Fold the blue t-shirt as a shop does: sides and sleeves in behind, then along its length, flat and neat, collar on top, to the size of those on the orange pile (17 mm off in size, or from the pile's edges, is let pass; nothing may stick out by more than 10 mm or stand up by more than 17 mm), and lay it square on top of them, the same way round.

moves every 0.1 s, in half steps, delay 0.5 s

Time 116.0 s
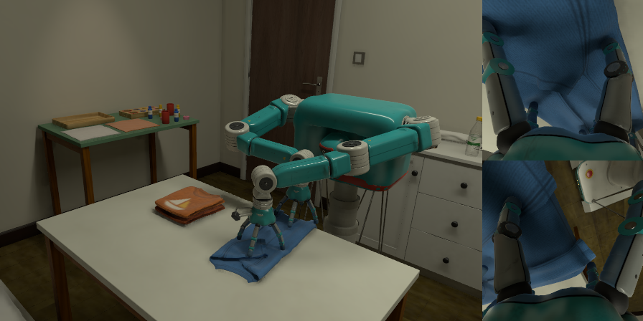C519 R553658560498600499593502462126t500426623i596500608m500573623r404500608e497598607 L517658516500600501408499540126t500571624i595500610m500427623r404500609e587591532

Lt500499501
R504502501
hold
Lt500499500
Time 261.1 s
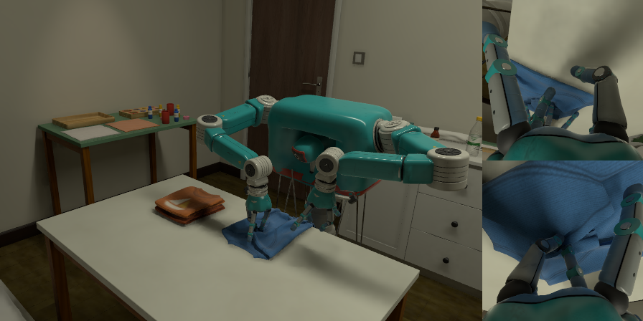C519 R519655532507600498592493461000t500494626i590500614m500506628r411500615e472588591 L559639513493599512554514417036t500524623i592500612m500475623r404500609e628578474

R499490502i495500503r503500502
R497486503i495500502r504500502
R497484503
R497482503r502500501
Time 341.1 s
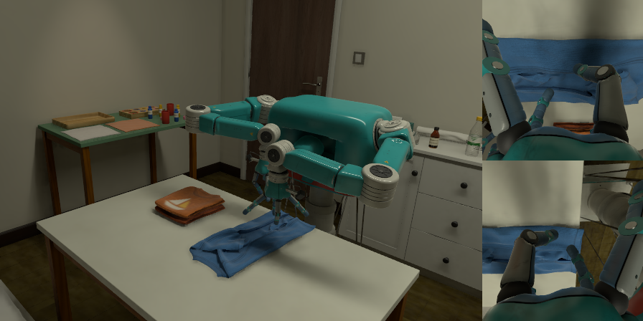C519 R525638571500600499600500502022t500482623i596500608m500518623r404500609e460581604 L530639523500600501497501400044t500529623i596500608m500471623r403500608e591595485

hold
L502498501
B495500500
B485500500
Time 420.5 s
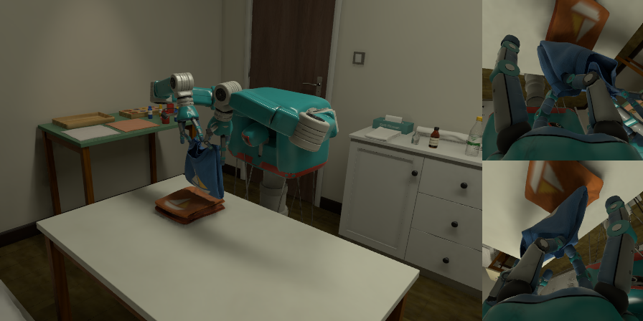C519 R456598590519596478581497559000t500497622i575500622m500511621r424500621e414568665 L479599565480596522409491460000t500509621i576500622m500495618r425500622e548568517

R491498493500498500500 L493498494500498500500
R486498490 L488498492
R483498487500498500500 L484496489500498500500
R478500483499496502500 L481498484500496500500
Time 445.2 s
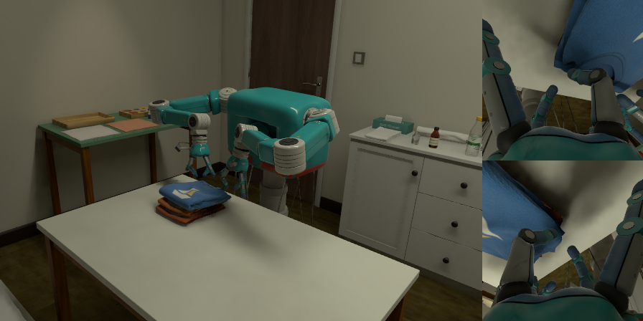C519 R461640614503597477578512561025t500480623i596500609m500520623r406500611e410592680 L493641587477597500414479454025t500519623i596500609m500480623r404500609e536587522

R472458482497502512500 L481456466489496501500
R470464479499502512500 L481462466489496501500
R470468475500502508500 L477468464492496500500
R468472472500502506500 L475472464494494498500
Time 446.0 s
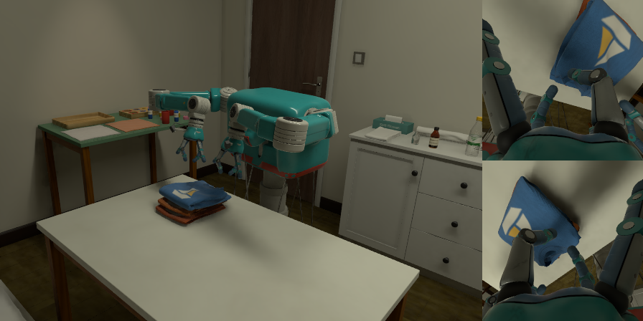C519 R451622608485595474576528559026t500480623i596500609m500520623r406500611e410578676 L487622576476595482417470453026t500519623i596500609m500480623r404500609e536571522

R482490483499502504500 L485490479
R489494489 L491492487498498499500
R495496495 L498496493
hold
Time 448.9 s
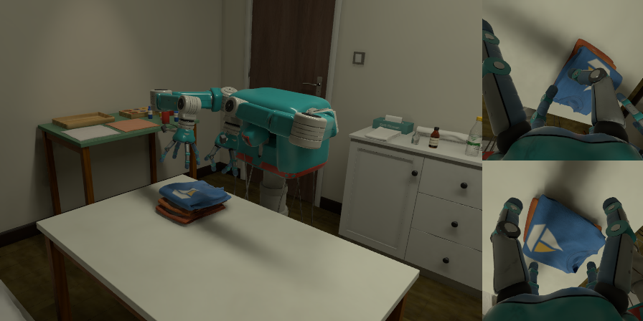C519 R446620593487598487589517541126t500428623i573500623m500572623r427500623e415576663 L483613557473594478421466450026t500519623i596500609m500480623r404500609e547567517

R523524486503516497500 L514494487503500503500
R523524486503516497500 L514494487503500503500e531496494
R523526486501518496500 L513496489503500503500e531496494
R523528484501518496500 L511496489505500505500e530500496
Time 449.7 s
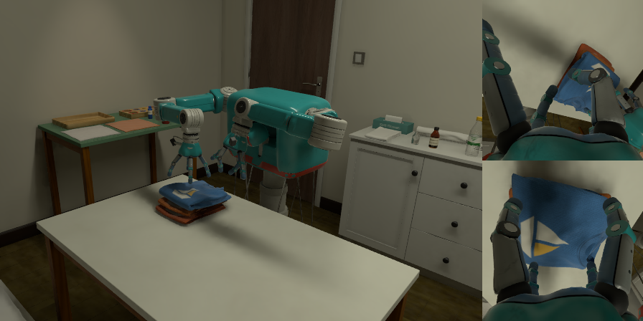C519 R455631586497600497599504515126t500428623i573500623m500572623r427500623e421583652 L489612551468593482423464447026t500519623i596500609m500480623r404500609e561567514

R512516493501508498500 L505498495501500502500
R507510496501506498500
hold
R502498501 L502496501
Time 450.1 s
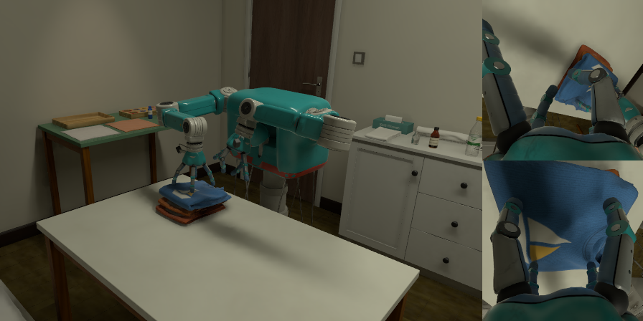C519 R459637583499600500600501503126t500428623i573500623m500572623r427500623e424587648 L491611548466593485424463446026t500519623i596500609m500480623r404500609e567567513

hold
hold
R502498501
R502502501
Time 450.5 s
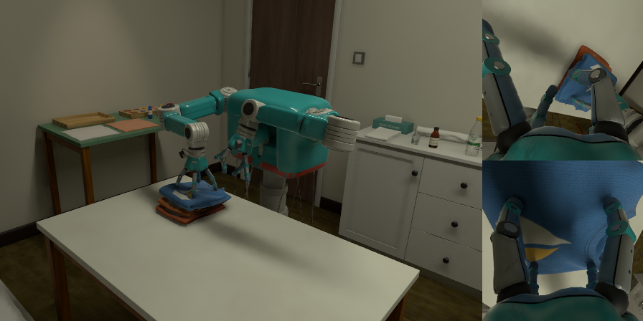C519 R462641581500600500600500497126t500428623i573500623m500572623r427500623e426590646 L492611547464592486424463446026t500519623i596500609m500480623r404500609e570567512

R502508501 L502498501
R500510500
R499510502
R501510502
R501510502
R502510501
R502510501
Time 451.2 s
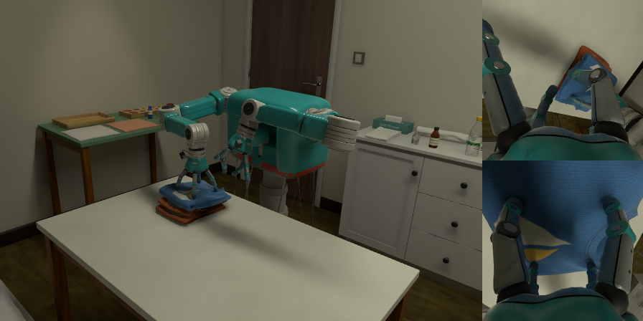C519 R462642581500600500600500497126t500428623i573500623m500572623r427500623e427591645 L492611547464592486425463446026t500519623i596500609m500480623r404500609e570567512

R501508502
R501506502
R499506502i500500501
R499508502r501500501
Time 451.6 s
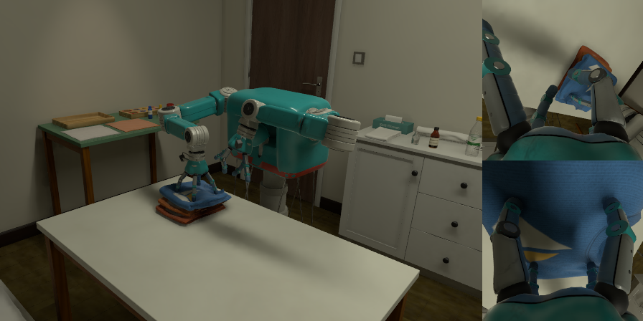C519 R462645581500600500600500497126t500427623i573500623m500572623r427500623e427592646 L492611547464592486425463446026t500519623i596500609m500480623r404500609e570567512

Rt500500501
R501508502i499500501
Rm500501499
Ri499500500r501500500
Rt500501500
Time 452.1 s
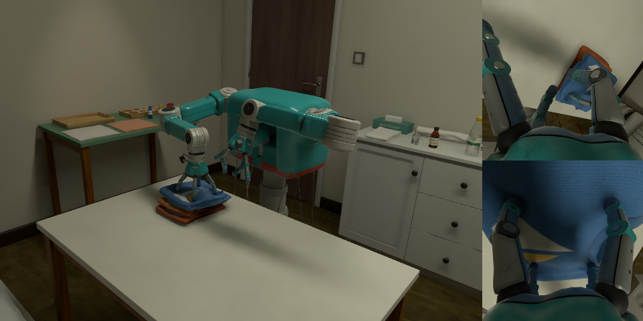C519 R462646581500600500600500497126t500427623i573500623m500573623r427500623e427593646 L492611547464592486425463446026t500519623i596500609m500480623r404500609e570567512

Rr501500500
hold
Rr502500500
hold
R500510500t500501500
R498508499500498500500
R496508499500496500500i498500501m500500501
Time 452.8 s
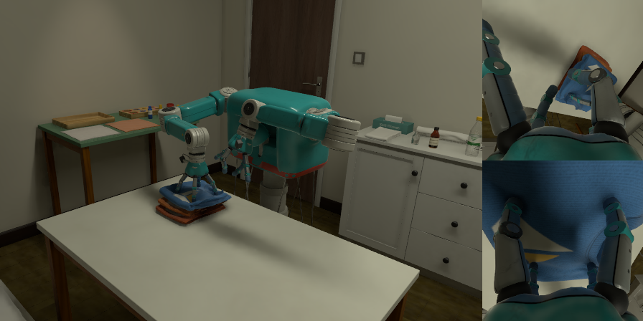C519 R462646581500600500600500497126t500427623i573500623m500573623r427500623e427593646 L492611547464592486425463446026t500519623i596500609m500480623r404500609e570567512

R494510498r501500501
R492508498500496500500i497500501m500499501
R491508495500496500500
R491510495500496500500i496500501r501500501
R489508495500494500500m500497501
R487508494
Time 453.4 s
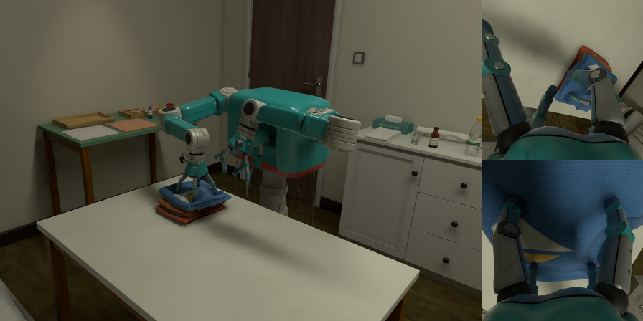C519 R461646581500600500600500498126t500427623i574500623m500574622r427500622e427593645 L492611547464592486425463446026t500519623i596500609m500480623r404500609e570567512

R488510492500496500500t500499500i495500502m500496501
R490508493500496500500r499500500
R487508494502494501500
R487510494i495500503m500496502r498500500
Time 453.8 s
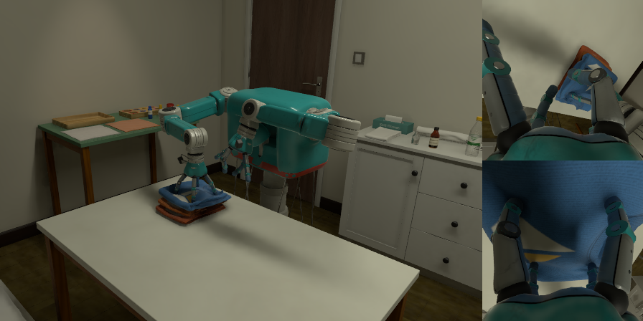C519 R461646580500600500600500501126t500428623i574500622m500575623r428500623e427593645 L492611547464592486425463446026t500519623i596500609m500480623r404500609e570567512

R489510495499496502500i494500503
R489508495499496502500
R489510495m500495502r498500499
R489510495502498501500
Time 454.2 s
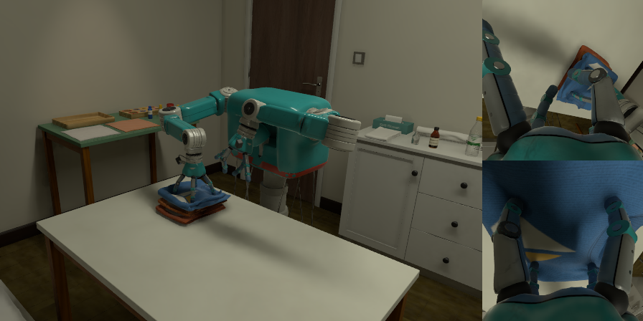C519 R459646579500600500600500504126t500428623i574500622m500574623r429500624e427592645 L492611547464592486425463446026t500519623i596500609m500480623r404500609e570567512

Ri493500503r497500499
Rt500499499r497500498
R492508498
Rm500495501r497500498
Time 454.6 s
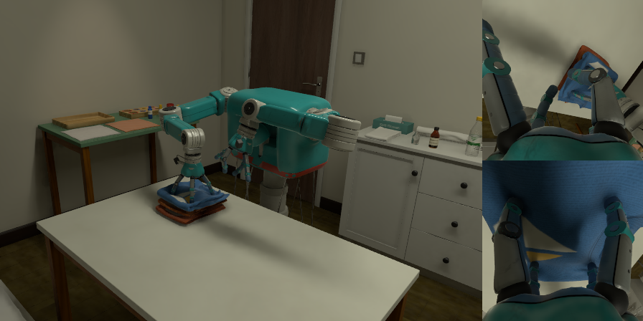C519 R458646578500600500600500507126t500427623i574500623m500574623r429500624e428592645 L492611547464592486425463446026t500519623i596500609m500480623r404500609e570567512

Rt500499500i493500503m500495502
Rm500495502
Ri492500502
hold
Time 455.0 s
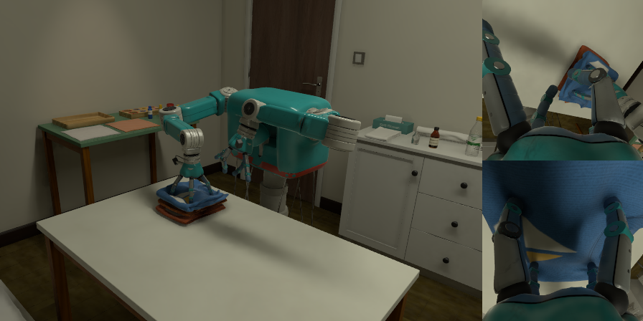C519 R458646578500600500600500508126t500428623i574500623m500573623r428500624e428592645 L492611547464592486425463446026t500519623i596500609m500480623r404500609e570567512

Ri492500502
Rm500495502
hold
Rr499500500
Rm500494502
R494508498500498500500
R492510498i493500503
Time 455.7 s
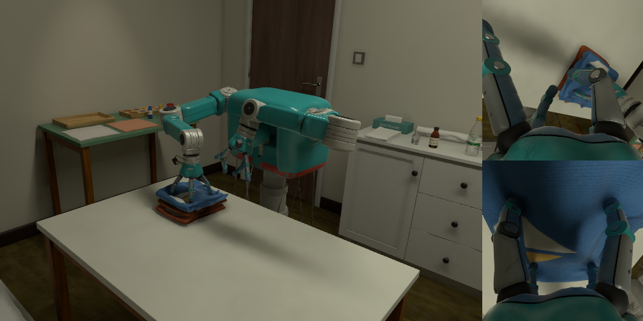C519 R457646578500600501600500508126t500427623i573500623m500573623r427500623e428592644 L492611547464592486425463446026t500519623i596500609m500480623r404500609e570567512

R493510496499498502500
R493510496499496502500
R491510495
R491510493500496500500m500495502
R491508493499496502500t500501500
R491508493499496502500
R491510493499494502500
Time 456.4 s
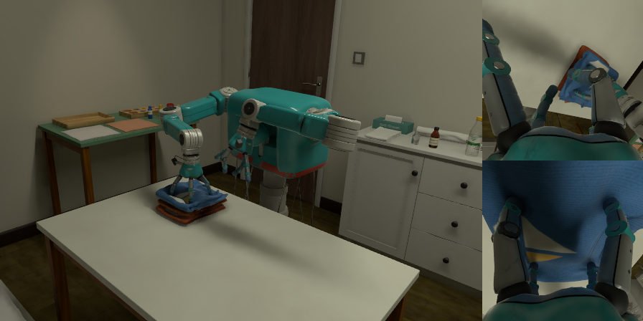C519 R457646577500600501600500510126t500427623i573500623m500572623r427500623e428592644 L492611547464592486425463446026t500519623i596500609m500480623r404500609e570567512

hold
R493508496500496500500
R493510494
R493510496t500499500
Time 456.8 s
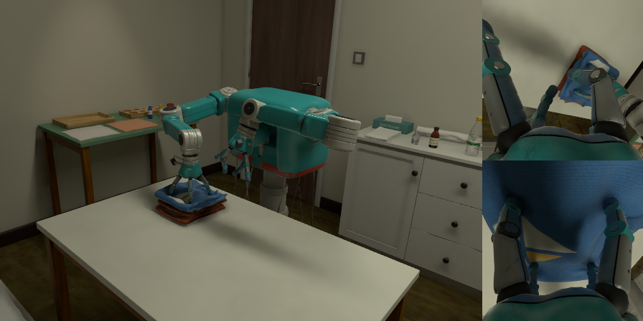C519 R457646577500600500599500512126t500427623i573500623m500572623r428500623e428592644 L492611547464592486425463446026t500519623i596500609m500480623r404500609e570567512

R495508496499498502500
hold
hold
R496510499
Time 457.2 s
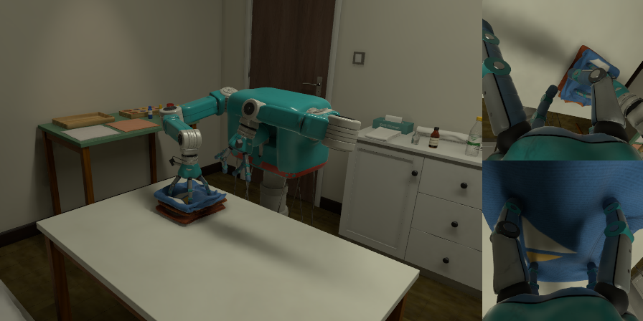C519 R456646576500600501599500515126t500428623i572500623m500573623r428500623e429592644 L492611547464592486425463446026t500519623i596500609m500480623r404500609e570567512

hold
Rr497500499
R498500499500500500500
R496502499
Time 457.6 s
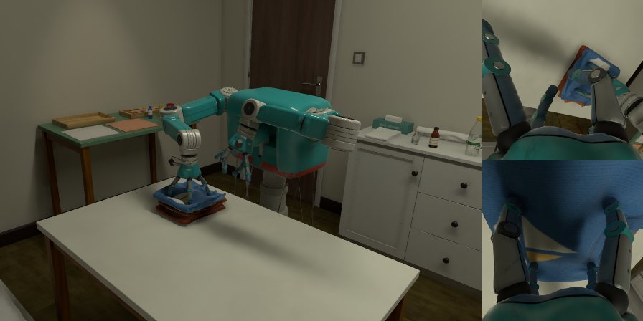C519 R456646576500600501599500516126t500427623i573500623m500573623r428500623e429591643 L492611547464592486425463446026t500519623i596500609m500480623r404500609e570567512

Ri494500502
R498498499m500497501
R498492499i495500501r499500499
R498488499i496500501
R500480500t500500501i498500501m500498501r501500500
R504476501i501500500m500501500
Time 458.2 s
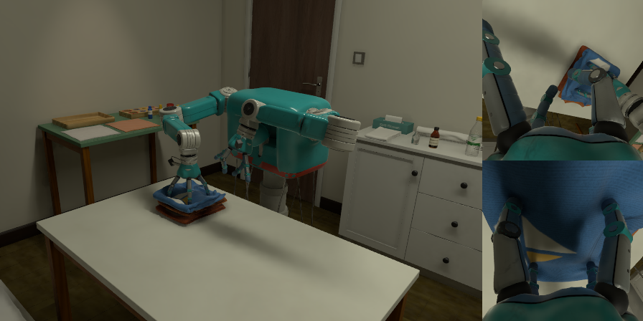C519 R456646576501600501599499516126t500427623i571500624m500571624r426500623e429591643 L492611547464592486425463446026t500519623i596500609m500480623r404500609e570567512

R501474502t500501500i504500499m500503499
R498472506i504500499r501500501
R492468514499502502500i504500499
R483466522i502500499
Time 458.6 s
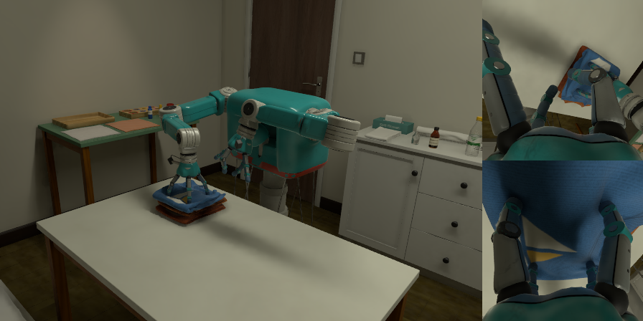C519 R455644576500600501599500516126t500427623i568500625m500570624r426500622e428591643 L492611547464592486424463446026t500519623i596500609m500480623r404500609e570567512

R475466530500502500500
R471468536500504500500r501500500
R469470537
R469472537500502500500
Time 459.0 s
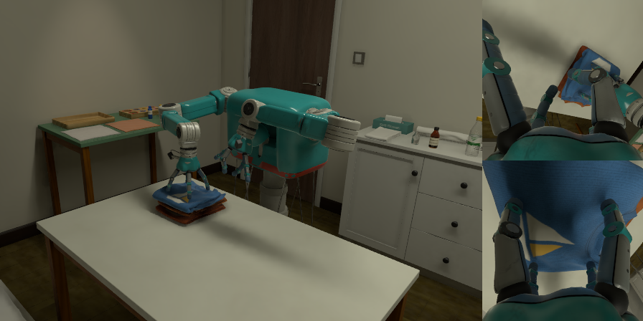C519 R455640576500600501599500516126t500428624i570500624m500571624r426500623e428588644 L492611547464592486425463446026t500519623i596500609m500480623r404500609e570567512

R471474536500504500500
R472476534
R472478534500502500500
R474480534501502498500
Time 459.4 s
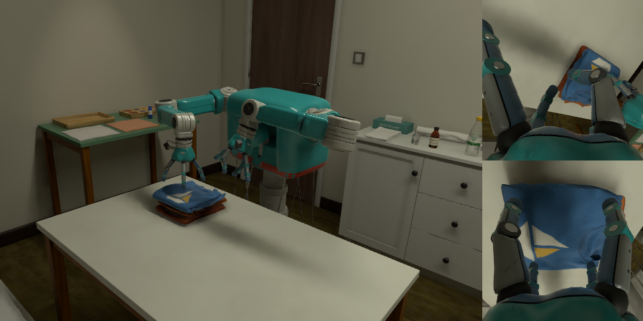C519 R449632583499600500599501514126t500428623i572500623m500572624r427500623e423585650 L492611547464592486424463446026t500519623i596500609m500480623r404500609e570567512

R477484531501502498500
R480488526500502500500
R484490520
R489492516500502500500
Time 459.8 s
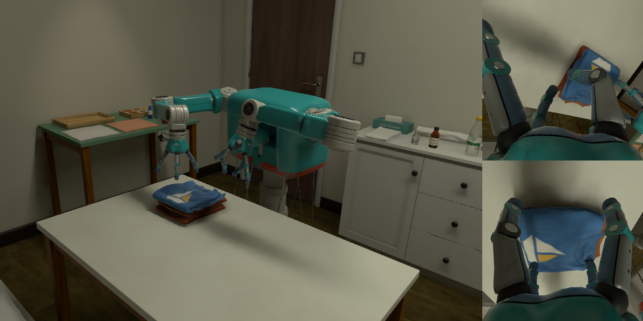C519 R442627590499600500599501512126t500428623i572500623m500572623r428500623e417583658 L492611547464592486424463446026t500519623i596500609m500480623r404500609e570567512

R493494510
R498496506
hold
hold
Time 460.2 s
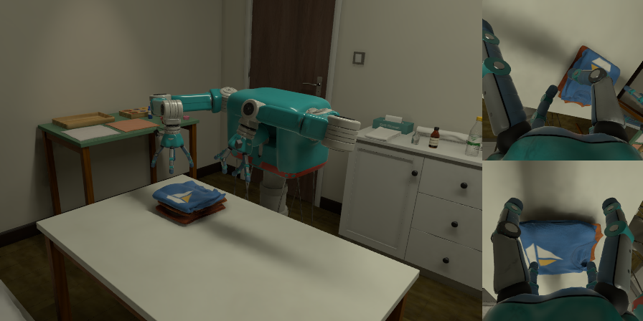C519 R437624596500600499599500510126t500428623i572500623m500572623r428500623e414581665 L492611547464592486424463446026t500519623i596500609m500480623r404500609e570567512

Lt500501500
Lt500508503i497500502m500492502r503500502
Lt500525506i489500508m500475505r510500508
Lt500538504i482500512m500458503r517500512
Lt500543498i480500512m500455498r518500510
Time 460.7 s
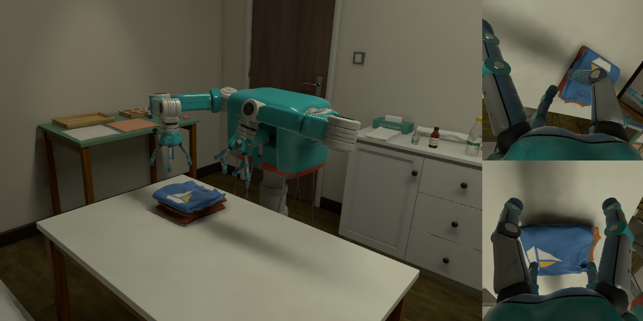C519 R435623598500600499600500509126t500428623i572500623m500572623r428500623e413581667 L492611547464592486424463446026t500519623i596500609m500480623r404500609e570567512

Lm500467495r514500507
Lt500519495r507500503
Lr501500499
Lr498500498
Lt500500499r497500497
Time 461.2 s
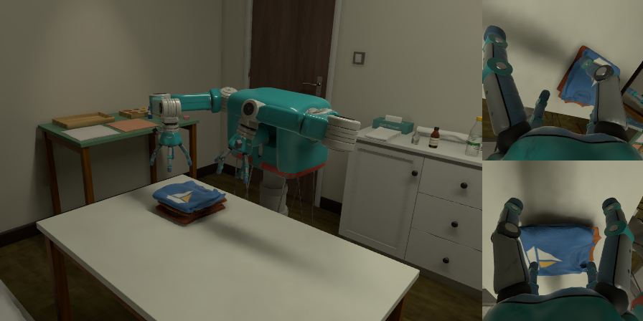C519 R435623598500600500600500509126t500428623i572500623m500572623r428500623e413581667 L492611547464592486424463446083t500548629i584500617m500452629r416500618e570567512

L499498504502494499500t500499500
L496502507503488497500
L493504509505484497500r497500498
L493504509505482497500
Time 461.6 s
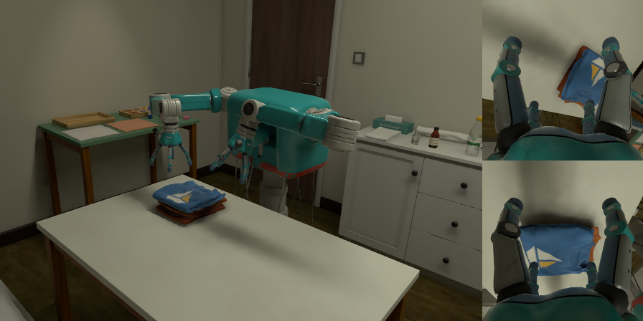C519 R435623598500600500600500509126t500428623i572500623m500572623r428500623e413581667 L492611547464592486424463446126t500573623i573500623m500428624r431500626e570567512

L493504509505480495500
L491504510508478494500
L490504512508478494500
L490506512508476494500
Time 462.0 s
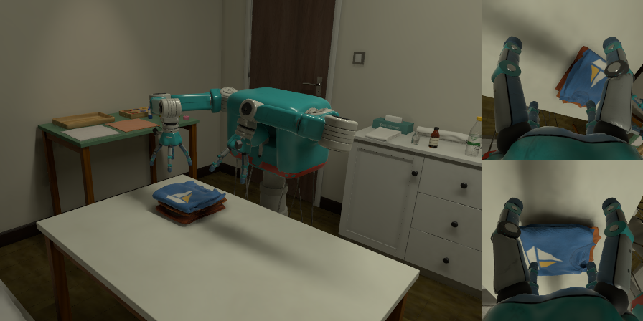C519 R435623598500600499600500509126t500428623i572500623m500572623r428500623e413581667 L491612548467593486427465441126t500573623i573500623m500427623r429500624e568567513

L490506512508474494500
L488506513508472494500
L488506513508472494500
L490508514508472494500
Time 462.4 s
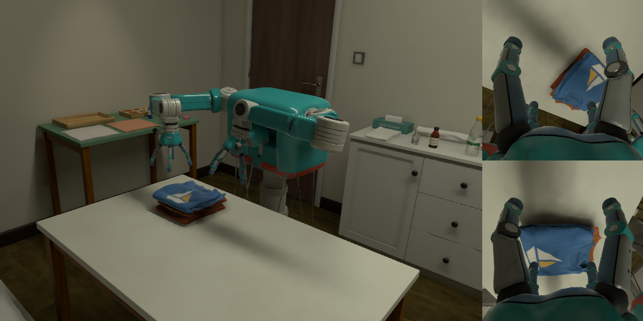C519 R435623598500600499600500509126t500428623i572500623m500572623r428500623e413581667 L489613550473595486437471428126t500573623i573500623m500427623r427500623e562568513

L490508514508472494500
L488508513508472492500
L488508513508472492500
L488506513508472494500
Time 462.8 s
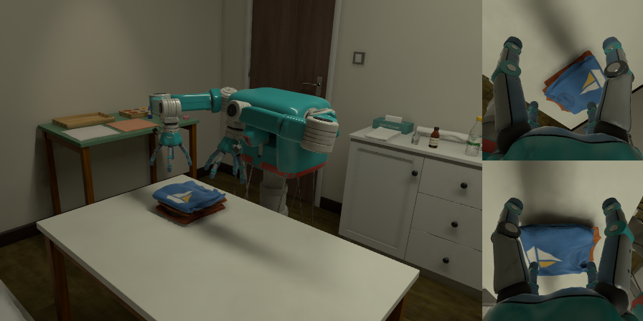C519 R435623598500600500600500509126t500428623i572500623m500572623r428500623e413581667 L487615552480597487452479415126t500573623i573500623m500427623r427500623e555569514

L490506512508474494500
L490506512508474494500
L491506510507476496500
L491506510507478496500
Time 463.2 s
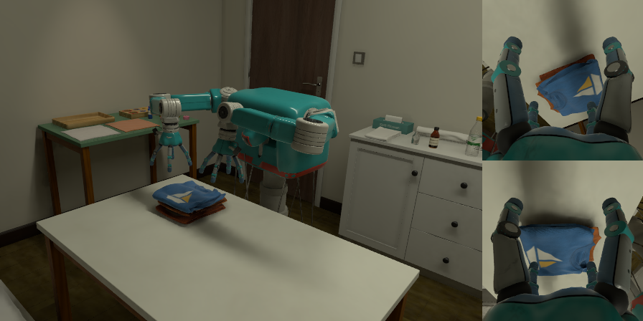C519 R435623598500600499600500509126t500428623i572500623m500572623r428500623e413581667 L484618555488599490470487405126t500573623i573500623m500427623r427500623e549570516

L493504509505480495500
L493504509505482495500
L493502509505484497500
L496502507503486497500
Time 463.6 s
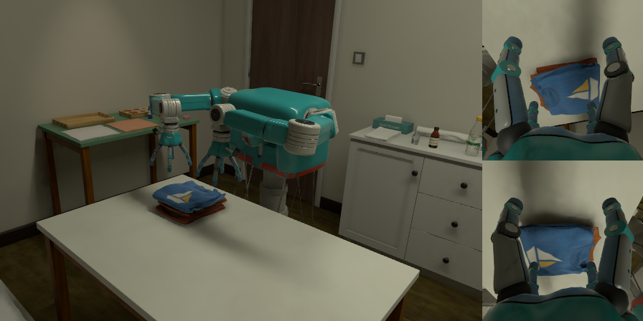C519 R435623598500600500600500509126t500428623i572500623m500572623r428500623e413581667 L482620558495600494490494401126t500573623i573500623m500427623r427500623e544572518

L499500504502492499500
hold
L502498501500500500500
hold
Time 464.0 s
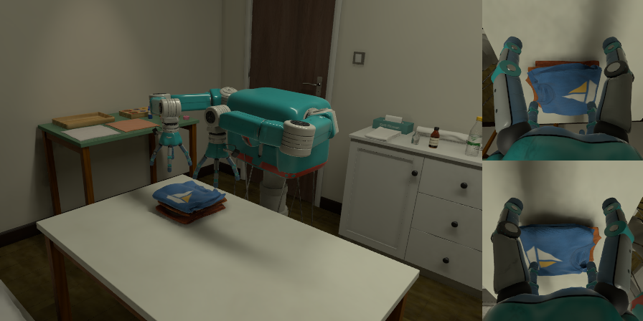C519 R435623598500600499600500509126t500428623i572500623m500572623r428500623e413581667 L480621559499600499504499400126t500573623i573500623m500427623r427500623e541573519

hold
hold
R499500502t500508500i492500500m500492500r508500500 L502500499501500502500t500491500i491500500m500508500r509500500
R495504505499500498500t500512500i488500500m500489500r512500500 L505506495t500488500i488500500m500512500r512500500
